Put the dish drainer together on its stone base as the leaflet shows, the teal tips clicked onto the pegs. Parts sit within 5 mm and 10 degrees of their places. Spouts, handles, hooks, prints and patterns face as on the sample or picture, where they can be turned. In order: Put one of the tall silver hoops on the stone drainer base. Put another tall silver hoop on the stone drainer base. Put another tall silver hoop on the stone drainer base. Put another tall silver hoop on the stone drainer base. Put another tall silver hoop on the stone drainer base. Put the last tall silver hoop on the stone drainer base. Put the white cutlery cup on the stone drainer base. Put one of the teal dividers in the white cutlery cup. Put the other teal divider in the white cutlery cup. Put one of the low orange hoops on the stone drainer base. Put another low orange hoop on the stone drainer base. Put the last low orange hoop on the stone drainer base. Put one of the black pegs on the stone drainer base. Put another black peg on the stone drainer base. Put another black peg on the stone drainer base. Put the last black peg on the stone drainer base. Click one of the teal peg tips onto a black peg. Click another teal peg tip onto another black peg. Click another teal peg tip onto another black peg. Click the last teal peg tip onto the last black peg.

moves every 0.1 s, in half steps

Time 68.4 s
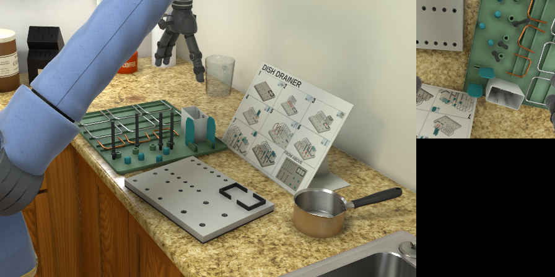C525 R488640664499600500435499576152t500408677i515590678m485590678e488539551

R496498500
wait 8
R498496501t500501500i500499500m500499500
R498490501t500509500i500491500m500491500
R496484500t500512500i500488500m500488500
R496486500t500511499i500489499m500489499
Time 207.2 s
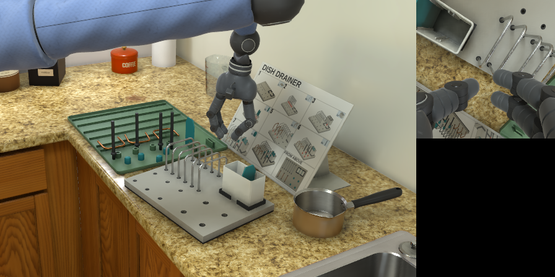C525 R523669615490599504407489534015t500481677i515518678m485518679e529549508

R461498577503462501500
R461496577503462501500
R461494577503464501500e485488587
R461494577501464502500
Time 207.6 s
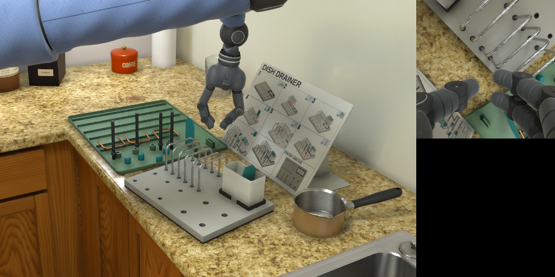C525 R516669630488599503401488510015t500481677i515518678m485518679e527547527

R461496577503462501500
R461496577503462501500
R461496577503462501500
R461496577503464501500e468492590
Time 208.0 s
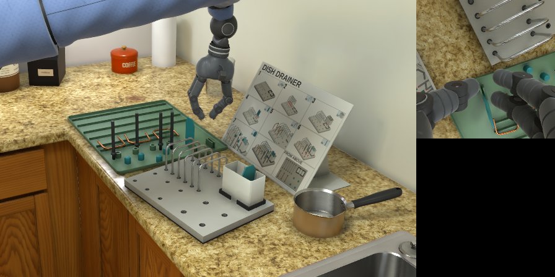C525 R508668648486599499403486479015t500481677i515518678m485518679e521545546

R461496577503464501500
R462496575503464501500
R464502568503466501500
R469510559503470501500
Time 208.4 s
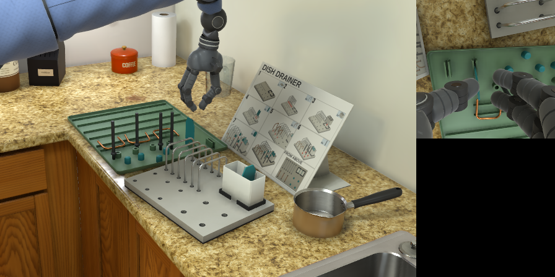C525 R501669663485599497411485457015t500481677i515518678m485518679e514543564

R476520548503476501500
R481528535502482499500
R488528520500490500500
R491526510500496500500
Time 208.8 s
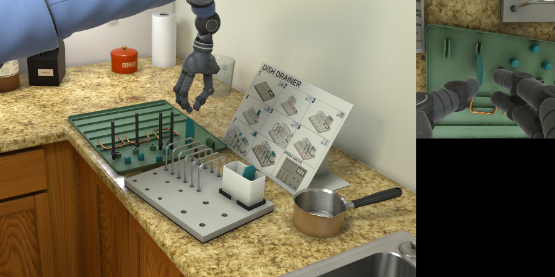C525 R497674672485599495419485443015t500481677i515518678m485518679e509546574

R495520504502498499500e495516515
R496512501
R496502500
hold
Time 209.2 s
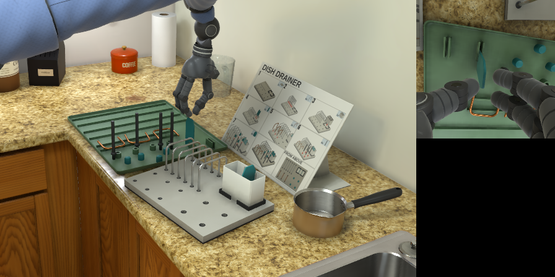C525 R497678673485599496420485442015t500481677i515518678m485518679e509547575

hold
R497500499
R497508499500504500500
R497518499500506500500
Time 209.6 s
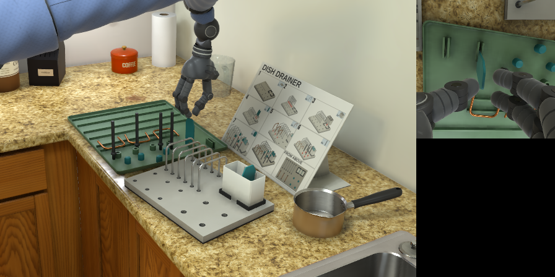C525 R496679673485599496419485443015t500481677i515518678m485518679e509548575

R497526499
R497530499500502500500
R497528499
R496518500
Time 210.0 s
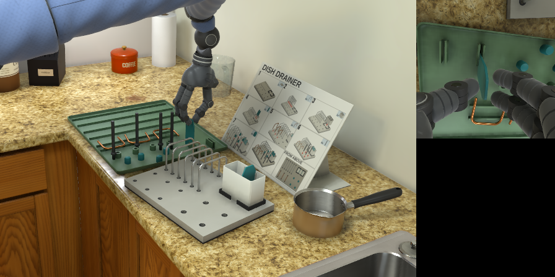C525 R497686673485599496418485444015t500481677i515518678m485518679e509553576

R496506500
hold
hold
Rt500506500i500495500m500494500
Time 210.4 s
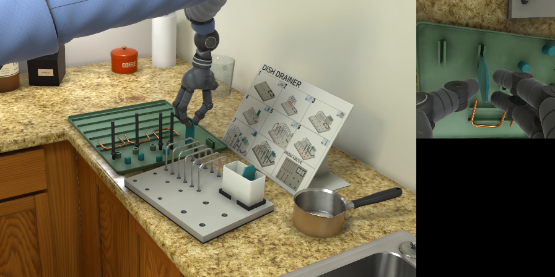C525 R497687673485599496418485444014t500481677i515518678m485518679e510553576

hold
Rt500506500i500495500m500493500
R497498499t500506500i500495500m500493499
Rt500506500i500495500
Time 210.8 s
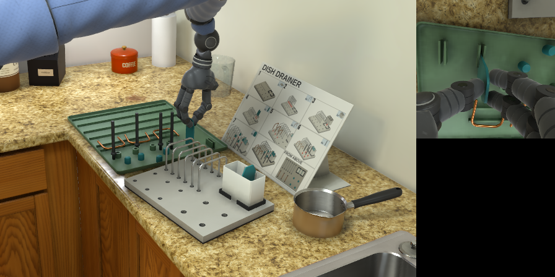C525 R497687673485599496418485444001t500488677i515512679m485510679e510553576

Rt500501500i500498500m500499500
Rt500504498i500497499m500496499
Rt500507496i500495497m500493497
Rt500509496i500494497m500492497
hold
Rm500493497
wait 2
R496488500
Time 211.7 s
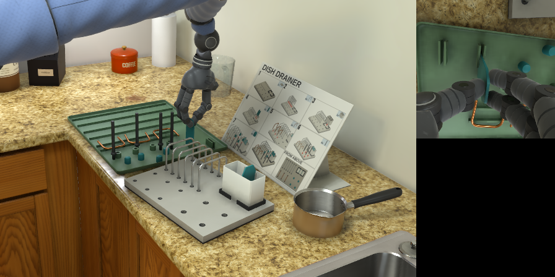C525 R497687673485599496418485444000t500489677i515511678m485510679e510554576

R497478499
R497460497
R498446494500502500500
R501430487500506500500e501462485
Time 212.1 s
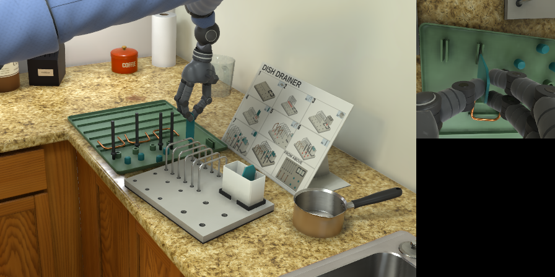C525 R497680672485599496418485445000t500489677i515511678m485509679e510549573

R507424478499512498500
R511422468499518498500
R515432456497522499500
R521448443498528501500
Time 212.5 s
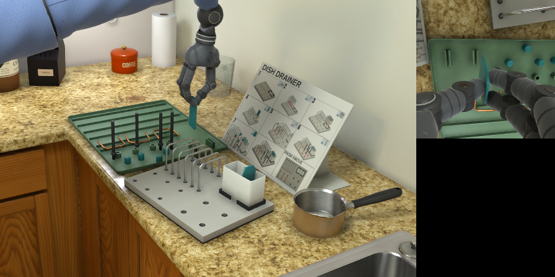C525 R499665666486599498412486455000t500489677i515511678m485509679e513541563

R524462439500532500500
R526474434499534498500
R525480432497534499500e526500428
R525484430497534499500e525502426
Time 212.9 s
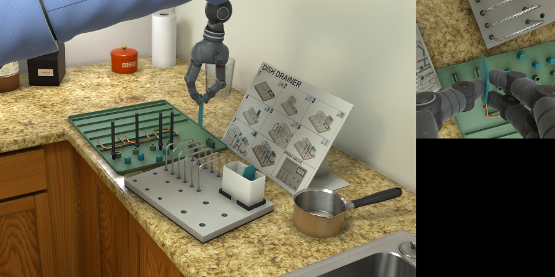C525 R505659652486599501403487478000t500489677i515511678m485509679e520540546

R523484431499534498500e524506424
R525484430499536498500e522508425
R525484430497536499500
R527484432497534499500
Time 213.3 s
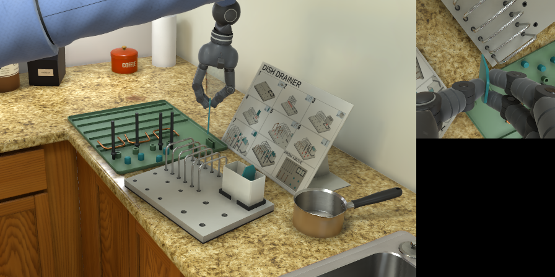C525 R511656637488599504401488504000t500489677i515511678m485509679e525540529

R525486432499534498500
R525486430499536498500
R525486430499536498500
R525484430499536498500e506508422
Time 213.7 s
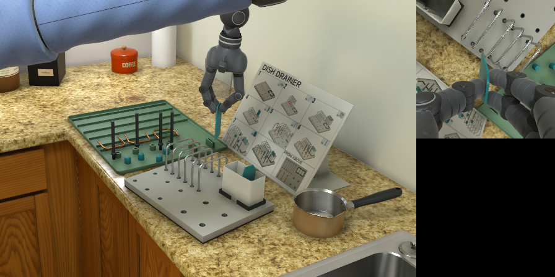C525 R518654623491599507405489530000t500489677i515511678m485509679e528543511

R525484432497534499500e504506428
R525484430497534499500e502512428
R525486432499534498500e500516429
R525486432499536498500e500518427
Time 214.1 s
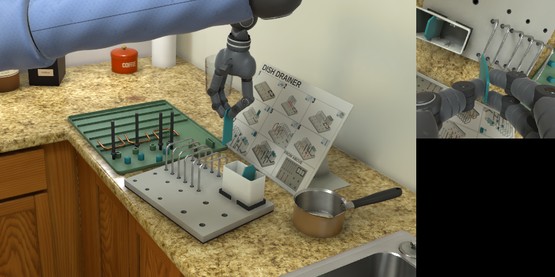C525 R524651608494599509416490553000t500489677i515511678m485509679e528545495

R523486433499534498500e497516432
R522494440499530498500
R518504448497526499500
R515514460497522499500
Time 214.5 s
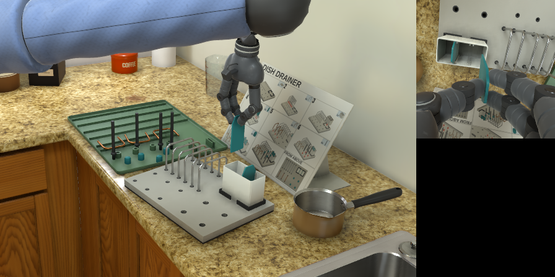C525 R529650595496600509430491571000t500489677i515511678m485509679e527548481

R510520470499516498500
R504524481499510498500
R500524489
R499520496
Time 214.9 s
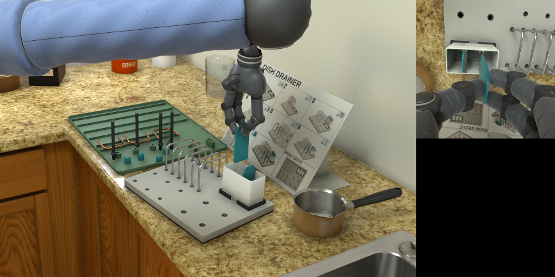C525 R531656591498600509436492576000t500489677i515511678m485509679e527552477

R497512499500502500500
hold
R496498500
hold
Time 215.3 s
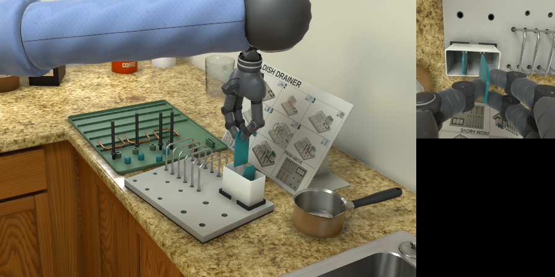C525 R531658591498600509437492577000t500489677i515511678m485509679e527553477

hold
R496504500502494499500
R496512500504488500500
R495512498
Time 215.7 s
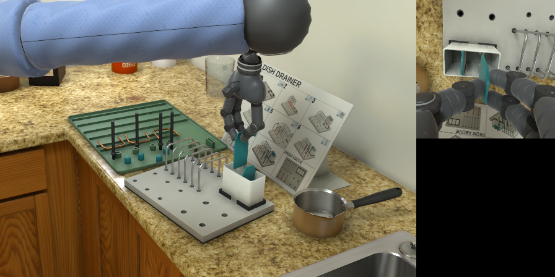C525 R531659591497599510433491574000t500489677i515511678m485509679e527554476

R496506500
R496504501
R496504501e500498500
hold
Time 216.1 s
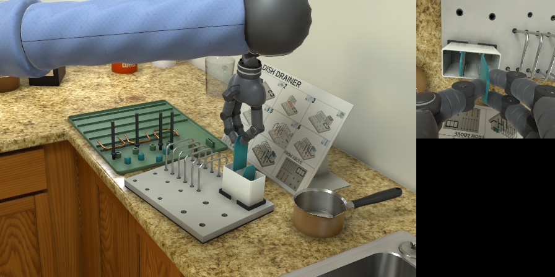C525 R531662591497599511433490573000t500489677i515511678m485509679e528554476

hold
hold
R499498498500498500500
R499500498501498502500
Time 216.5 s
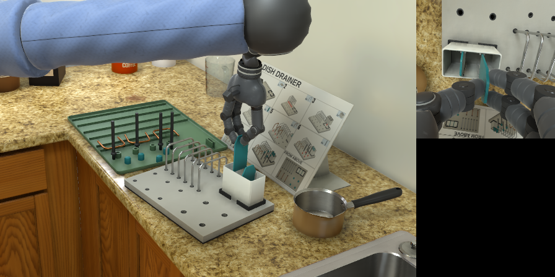C525 R531662591497599511432490573000t500489677i515511678m485509679e527554476

R497506499
R496510500
R496506500
hold
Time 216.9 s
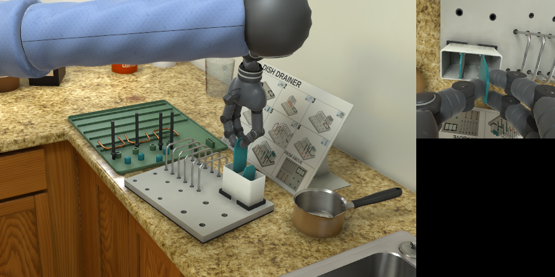C525 R531664591496599511432489573000t500489677i515511678m485509679e528555476

R497496499
hold
hold
R498510501
R496524501
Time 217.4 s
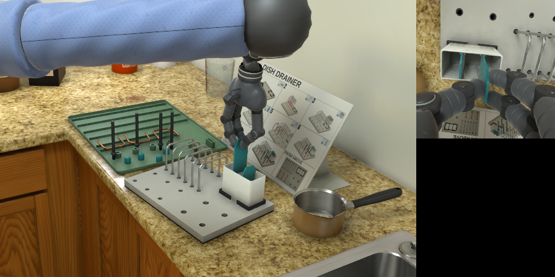C525 R531665591496599511432489573000t500489677i515511678m485509679e528555476

R496536500
R496540500
R496544500
R496542500e504512509
